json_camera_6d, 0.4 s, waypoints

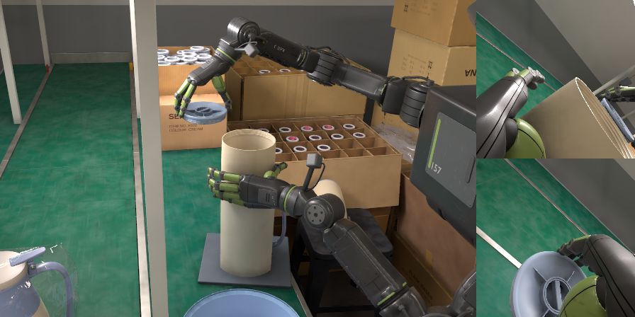R -87 -122 1225, -5 92 40, -93 11 -36, 96, tips 15 -20 119, 21 108 123, 4 110 124, -12 106 122, -28 102 103. L 18 18 1074, -25 -42 87, 97 -9 24, 96, tips 15 36 106, 21 -130 107, 4 -131 108, -13 -131 105, -30 -123 86. Camera 1449, 3 -90 -43
{"right": {"position": [-0.087, -0.122, 1.225], "rotation": [0.369, 0.388, -0.845, -0.928, 0.108, -0.356], "gripper": 0.096, "thumb": [0.015, -0.020, 0.119], "index": [0.021, 0.108, 0.123], "middle": [0.004, 0.110, 0.124], "ring": [-0.012, 0.106, 0.122], "little": [-0.028, 0.102, 0.103]}, "left": {"position": [0.018, 0.018, 1.074], "rotation": [0.022, -0.902, -0.431, 0.967, -0.090, 0.237], "gripper": 0.096, "thumb": [0.015, 0.036, 0.106], "index": [0.021, -0.130, 0.107], "middle": [0.004, -0.131, 0.108], "ring": [-0.013, -0.131, 0.105], "little": [-0.030, -0.123, 0.086]}}

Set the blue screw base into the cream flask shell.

{"right": {"position": [-0.040, -0.136, 1.136], "rotation": [0.578, 0.332, -0.746, -0.816, 0.198, -0.544], "gripper": 0.096, "thumb": [0.014, -0.013, 0.120], "index": [0.021, 0.101, 0.125], "middle": [0.004, 0.107, 0.124], "ring": [-0.012, 0.103, 0.122], "little": [-0.028, 0.102, 0.103]}, "left": {"position": [0.018, 0.018, 1.074], "rotation": [0.020, -0.905, -0.425, 0.967, -0.090, 0.237], "gripper": 0.096, "thumb": [0.014, 0.036, 0.106], "index": [0.021, -0.130, 0.107], "middle": [0.004, -0.130, 0.109], "ring": [-0.013, -0.131, 0.105], "little": [-0.031, -0.124, 0.084]}}
